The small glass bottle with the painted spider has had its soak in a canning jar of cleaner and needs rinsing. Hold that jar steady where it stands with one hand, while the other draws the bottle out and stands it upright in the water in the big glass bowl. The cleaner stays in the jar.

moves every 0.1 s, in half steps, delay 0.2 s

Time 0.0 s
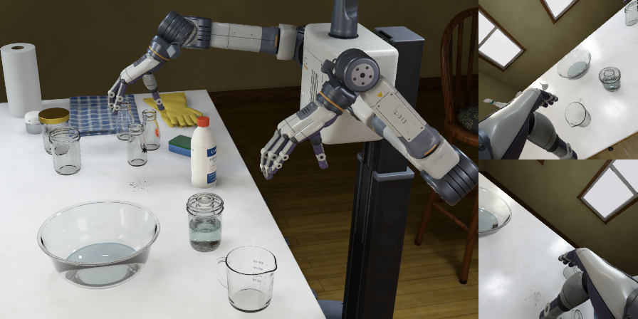C526 R444660651500600500402500478096t515488623i521606624m504606625r487607622l472604602e475634737 L535647546500600500598500522096t515512623i521394624m504394625r487393622l472396602e616656556

hold
B500504494
B500514479
B500527461
B499538447
B498541443
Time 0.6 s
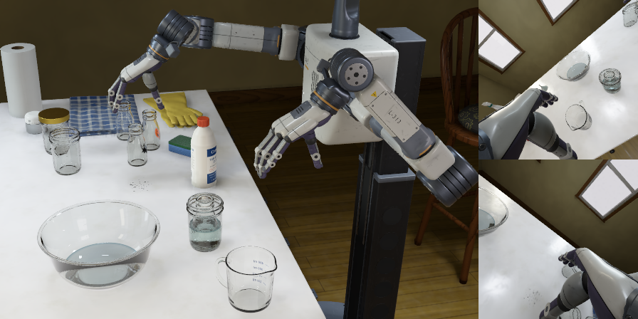C526 R443660654500600500402500482096t515488623i521606624m504606625r487607622l472604602e477634737 L530647546500600500598500518096t515512623i521394624m504394625r487393622l472396602e613656553

B496536449
B496526462
B498512482
hold
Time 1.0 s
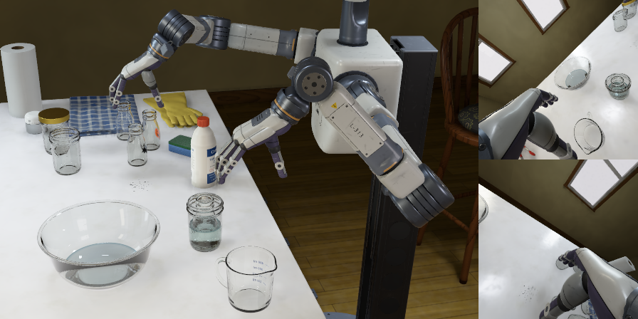C526 R443660659500600500400500497096t515488623i521606624m504606625r487607622l472604602e489635739 L512648539500600500600500503096t515512623i521394624m504394625r487393622l472396602e596656536

hold
hold
hold
hold
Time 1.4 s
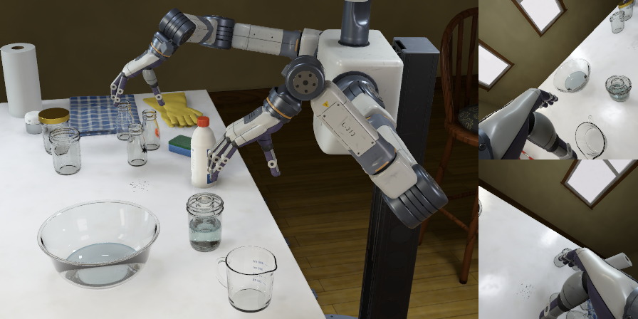C526 R443660662500600500400500499096t515488623i521606624m504606625r487607622l472604602e491634739 L510647541500600500600500501096t515512623i521394624m504394625r487393622l472396602e592656533

hold
hold
hold
hold
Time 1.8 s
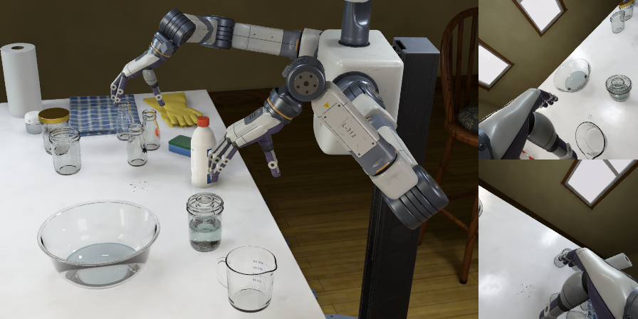C526 R443660661500600500400500499096t515488623i521606624m504606625r487607622l472604602e491634739 L510647540500600500600500501096t515512623i521394624m504394625r487393622l472396602e592656533

Li498500500m500512501r500507501l500501500
Li496500500m500543488r500533498l502518507
Li495500500m501558464r502561474l505549500
Lm502543455r502554453l507562474
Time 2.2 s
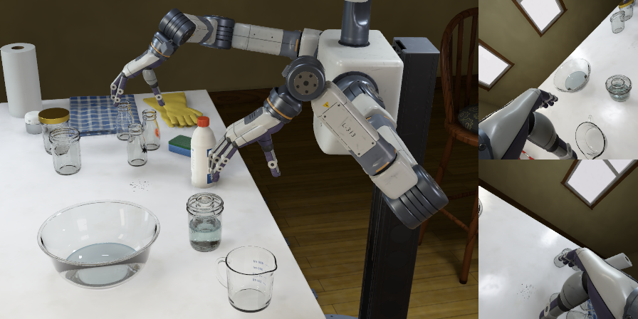C526 R443660661500600500400500499096t515488623i521606624m504606625r487607622l472604602e491634739 L510647540500600500600500501093t515512623i519394624m504412625r487405623l472401605e592656533

Li498500500m502519466r504530452l505543455
Lr502507473l503514462
Lm500502493r500501491l501500481
Lm500500495r500500495l501500493
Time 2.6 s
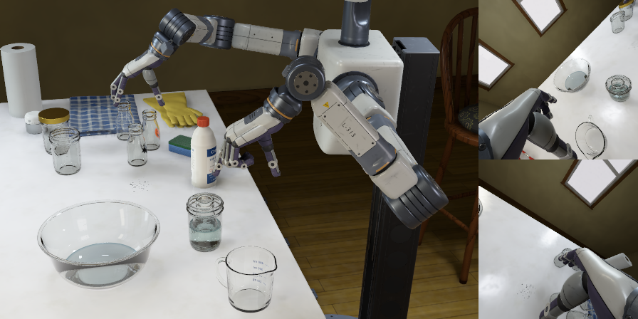C526 R443660662500600500400500499096t515488623i521606624m504606625r487607622l472604602e491634739 L510647540500600500600500501071t515512623i516395624m506456579r490460571l478462567e592656533

R505502496498500501500 L497502504500502500500t500490501i500510501m500500497r500499496l500500496
R512508488494502501500 L494508511500508500500t500488501i500511501l500500498
R526518475486504502500 L490518525500516500500t500486501i500513501
R540528459477506502500 L485530538500526500500t500488500i500513500
